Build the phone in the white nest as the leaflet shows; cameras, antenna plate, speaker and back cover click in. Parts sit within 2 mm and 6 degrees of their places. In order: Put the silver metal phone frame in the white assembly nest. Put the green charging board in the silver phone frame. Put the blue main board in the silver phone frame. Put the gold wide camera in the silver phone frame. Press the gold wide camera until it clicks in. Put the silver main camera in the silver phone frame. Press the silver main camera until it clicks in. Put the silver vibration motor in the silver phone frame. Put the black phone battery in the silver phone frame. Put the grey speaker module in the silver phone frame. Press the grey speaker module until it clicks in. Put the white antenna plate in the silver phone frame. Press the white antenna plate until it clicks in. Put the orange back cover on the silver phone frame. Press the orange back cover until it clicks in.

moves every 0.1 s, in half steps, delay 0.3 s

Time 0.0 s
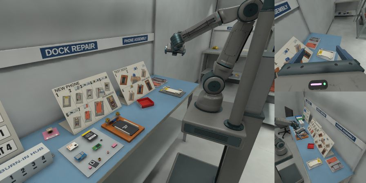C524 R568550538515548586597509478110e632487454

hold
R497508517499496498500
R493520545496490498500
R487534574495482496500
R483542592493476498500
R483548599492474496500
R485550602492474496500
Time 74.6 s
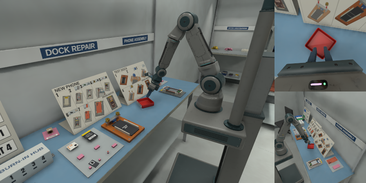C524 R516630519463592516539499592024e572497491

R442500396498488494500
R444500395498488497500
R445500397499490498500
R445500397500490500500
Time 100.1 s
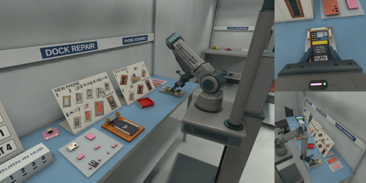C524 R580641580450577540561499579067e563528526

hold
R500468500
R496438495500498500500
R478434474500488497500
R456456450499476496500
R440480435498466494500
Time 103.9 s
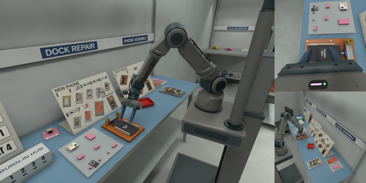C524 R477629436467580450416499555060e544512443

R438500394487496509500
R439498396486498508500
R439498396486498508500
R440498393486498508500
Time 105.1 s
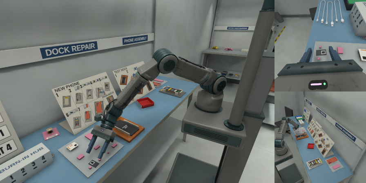C524 R445637380462562431412499548060e530539426

hold
hold
hold
hold
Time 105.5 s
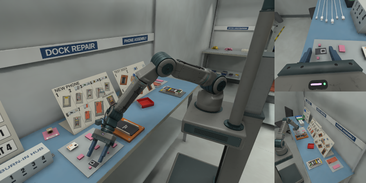C524 R445641380461561431412499548060e529542426

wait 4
R500512500
R500522500
R500526500
R500518503
R500510503
hold
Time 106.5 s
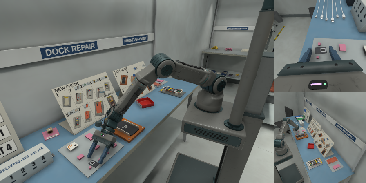C524 R445644380461561431412499548060e528544426

R502502499
R502500499500500500460
R500500500500500500460
R500500500500500500460
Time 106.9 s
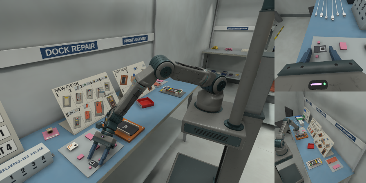C524 R445646380461561431412499548060e527546426

R500500500500500500490
R500500500500500500490
R500500500500500500490
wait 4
R500468500
R501436502
R506410515502500499500
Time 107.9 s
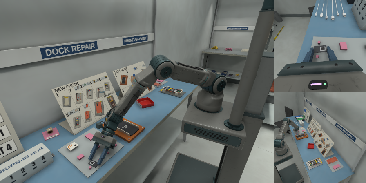C524 R445646380461561431412499548045e527546426

R516416535505500496500
R528444566509500496500
R540478592512502493500
R547500609513502491500
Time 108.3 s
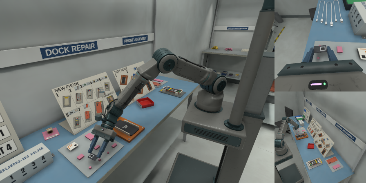C524 R446633382461562431413499549045e530538427

R547502612513502491500e517462527
R548502611514502492500
R550502610516504491500
R552502608514504492500
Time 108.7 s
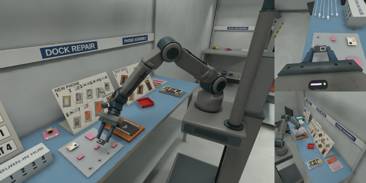C524 R454629400463569437413499550045e535526432

R552502608513506491500
R553502610511506492500
R553502607511508492500e514478527
R556502608511508492500e515480524
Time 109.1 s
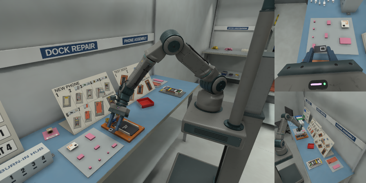C524 R463629422465576445415498552045e539519438

R558502604511508492500e513480525
R558502604510510493500e512480531
R560502602510512493500e512482531
R561502601507516493500e514484532
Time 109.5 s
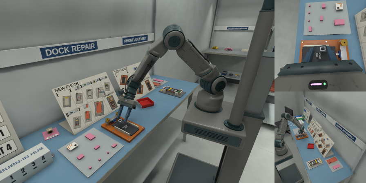C524 R474629444467582453418499557045e542514444

R563500600505518494500e513484535
R566500601505518494500e511486536
R566500598506518495500e511486536
R569502595506520495500e511488536
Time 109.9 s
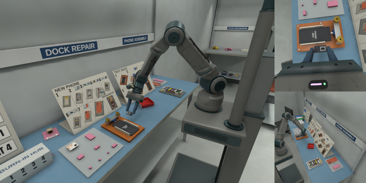C524 R486630465467586461423499564045e545510450

R573502593505520494500e511490536
R573500593504524495500e512490541
R574500592502528499500e512492543
R576500591502530499500e510494545
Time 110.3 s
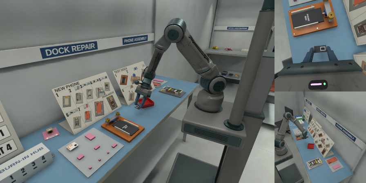C524 R500630484464588469433499574045e547507458

R578500587500530497500e509498546
R580500586500528497500e510498547
R581502584502530499500e509502550
R583502583500532500500e510502552
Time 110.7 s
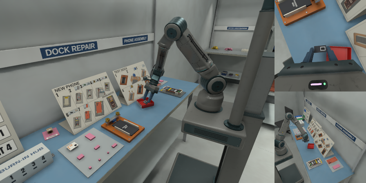C524 R515630503461589477448499585045e550506467

R584500582500536503500e511504556
R586500581500538503500e512506558
R588500580500538503500e515508561
R588500577500538503500e516510560
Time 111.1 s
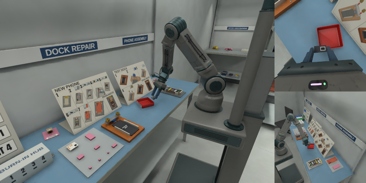C524 R532630520457589486467499594045e552505477

R590500576500538503500e518512561
R589500574501540504500e519514560
R587500572501540504500e522514561
R588500570502540506500e522516561
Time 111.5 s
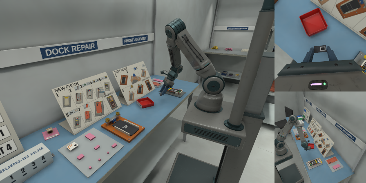C524 R549630536453588498493499600045e555507489

R587498568504538505500
R585500566504540505500
R586500564502540506500
R587500565502540506500
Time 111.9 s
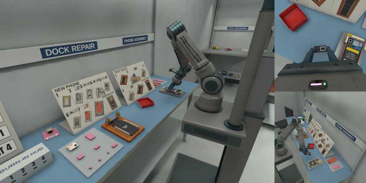C524 R567630550451586512521499598045e559510501

R586500564504538505500e530522552
R577510555504536505500e524528550
R562520544502530503500e518534549
R538534529501518502500
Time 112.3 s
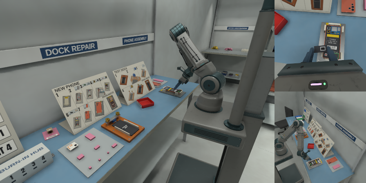C524 R585630564452584526547499588045e566513513

R518538514
R505528504
hold
hold
